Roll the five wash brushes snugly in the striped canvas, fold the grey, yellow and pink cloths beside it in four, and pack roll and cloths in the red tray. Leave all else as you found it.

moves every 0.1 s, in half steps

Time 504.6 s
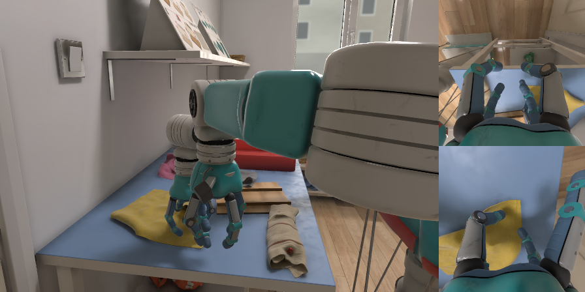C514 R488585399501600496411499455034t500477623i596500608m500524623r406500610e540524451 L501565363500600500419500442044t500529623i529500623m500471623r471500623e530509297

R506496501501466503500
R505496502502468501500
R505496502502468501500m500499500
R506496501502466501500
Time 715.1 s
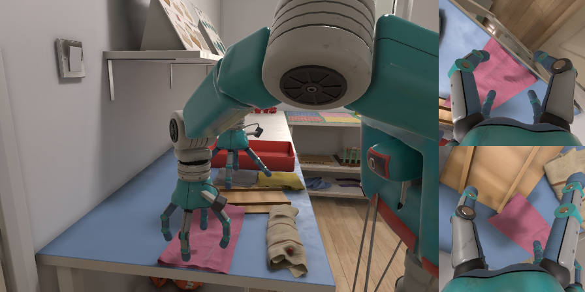C514 R511569439501600500483500402126t500427623i595500610m500572623r405500610e549499500 L491578381500600500478500403093t500553623i554500623m500446623r446500623e526495325

R499496493t500504501m500496502 L504490495500504500500t500501500i497500500m500502500r502500500
R494496484t500512503i499500501m500483504r500500499 L508478486500512500500t500494500i488500500m500512500r512500500
R490496478t500505500i500500499m500495500r497500497 L512470479500520500500t500498500i496500500m500504500r504500500
R491498476t500503499 L515470476500522500500t500496500i497500500m500503500r503500500
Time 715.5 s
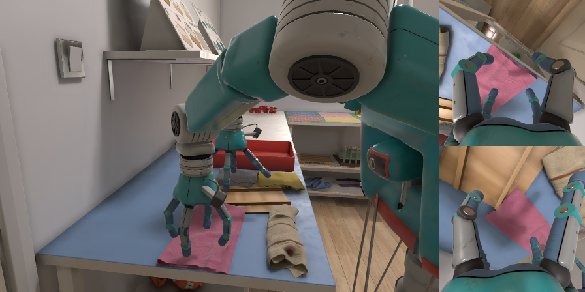C514 R510569436501600500483500402115t500435625i595500610m500563625r408500612e548500497 L493574378500600500468500405084t500550623i547500623m500453623r453500623e527493322

R489500475t500500498m500503497 L517470477500522500500t500498500i498500500m500502500r502500500
R489500475t500502499m500499498 L518472475500522500500
R491500476t500505500m500497499 L520476474500522500500t500497500i495500500m500505500r505500500
R491500476m500496500 L521478472500522500500t500496500m500504500
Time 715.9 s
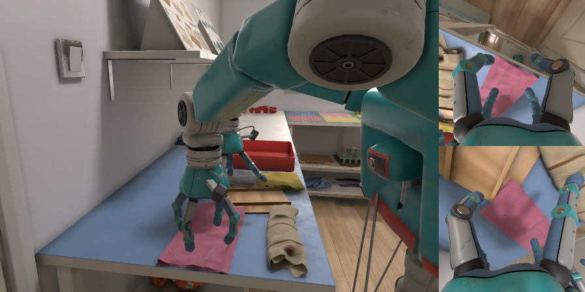C514 R507569431501600500483500401112t500438623i593500612m500563623r407500612e545501492 L497569372500600500453500412079t500547623i544500623m500455623r455500623e530489315

R489500475t500510500m500495500 L521478472500522500500t500495500i495500500m500505500r505500500
R488500477t500508500m500495500 L523480473500522500500t500495500i496500500m500505500r504500500
R490502478500502500500t500508500m500489500 L525484474500522500500t500495500i495500500m500505500r505500500
R490502478t500506500m500495500 L526484472500520500500t500495500i496500500m500505500r505500500
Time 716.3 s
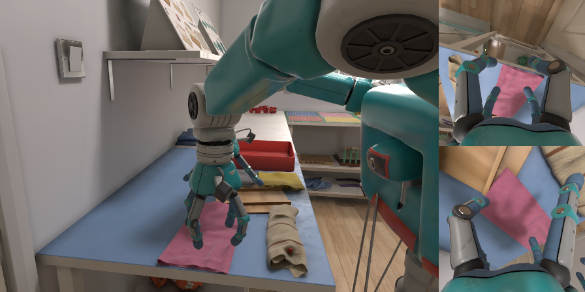C514 R505570426501600500482500402095t500447623i593500612m500555623r407500612e543502487 L501566366500600500439500421068t500542623i540500623m500460623r460500623e533487308

R491504476t500505500m500489500 L526486472500520500500t500495500i495500500m500505500r505500500
R491504476t500505500m500495500 L526486472500522500500t500495500i495500500m500505500r505500500
R490506478t500505500m500490500 L526488472500522500500t500495500i495500500m500505500r505500500
R490506478t500506500m500495500e494504473 L526488472500522500500t500495500i495500500m500505500r505500500
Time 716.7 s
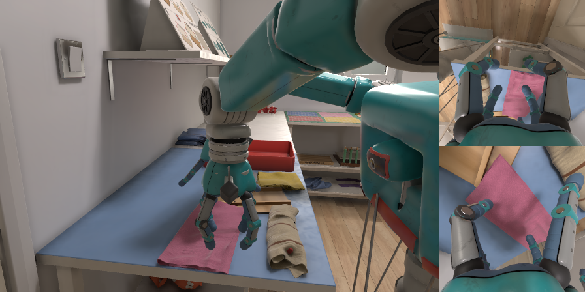C514 R502572421501600500482500402081t500453623i593500612m500547623r407500612e542504481 L507564360499600500427500431057t500536623i534500623m500466623r465500623e537486300

R490508478t500507500m500495500 L527490473500522500500t500495500i495500500m500505500r505500500
R490508478t500506500m500495500 L527490473500522500500t500495500i495500500m500505500r505500500
R490510478t500506500m500495500 L523492477498516499500t500498500i498500500m500502500r502500500
R491510481t500505500m500495500 L512496488499508497500t500492498i489500497m500511497r511500497
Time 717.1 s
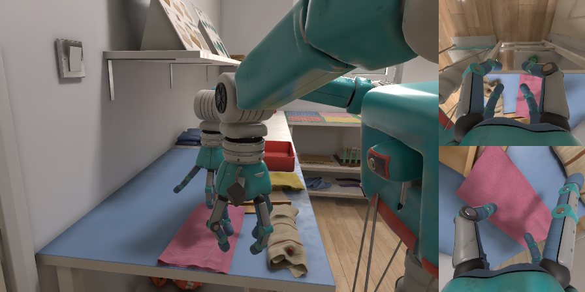C514 R500574416501600500482500402068t500460623i593500612m500541623r407500612e540506476 L511562355500600500419499442047t500531623i530500623m500470623r470500623e541485294

R491512481t500505500m500489500 Lt500498500i499500500m500501500r501500500
R490514483t500505500m500495500 L502498501500500500500t500493498i491500497m500509497r510500497
R493516482t500505500m500489500 L502496501t500502501i503500501m500496501r497500501
R494516484499502502500t500506500m500495500 Li503500501m500497501
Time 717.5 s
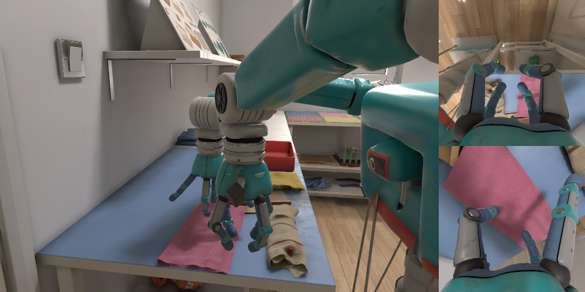C514 R498578412501600500482500402053t500466623i593500612m500533623r407500612e540509471 L511562355500600500418500442038t500526622i525500622m500475622r476500622e541485294

R493518486t500509500m500491500 Lt500503501
R495518487t500508498i503500498m500491497r497500498
R496514489t500503500i504500497m500497500r496500497
Rt500505498i503500497m500494498r497500497
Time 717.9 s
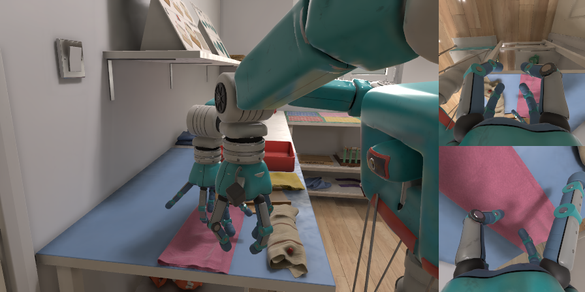C514 R496582410500600500481500402038t500474623i595500610m500525622r405500610e539512468 L511562355500600500418500442043t500529623i528500623m500472623r472500623e541485294

Rt500512496i499500500m500484494r501500500
Rt500502500i501500499m500498500r499500499
Rt500508498i501500499m500489496r499500499
R502502501t500495503i504500496m500507504r498500498
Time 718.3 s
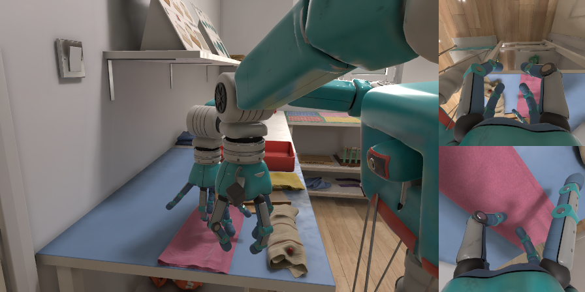C514 R496582410500600500481500402022t500482621i593500612m500516620r407500612e539513468 L511562355500600500418500442043t500529623i528500623m500472623r472500623e541485294

R502512501502502501500i503500497r497500497
R502520501
R502522501500502500500r498500498
R504520502500504500500
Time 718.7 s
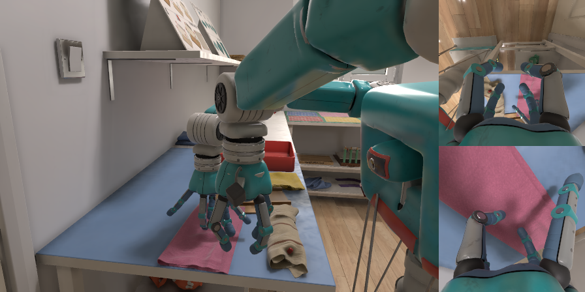C514 R496586410500600500480500402033t500477623i592500612m500523623r409500613e539515467 L511562355500600500418500442043t500529623i528500623m500472623r472500623e541485294

R504520502500504500500e499508497
R504518502e499506497
R502514501
R503510499
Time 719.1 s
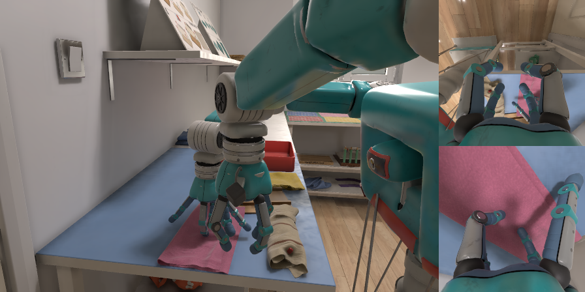C514 R497591411500600500478500402033t500477623i592500612m500523623r410500614e539517467 L511562355500600500418500442043t500529623i528500623m500472623r472500623e541485294

R501506498
hold
R502504501m500501500
Rt500501500i504500496m500499500r494500495
Rt500505499i503500497m500494498r495500496
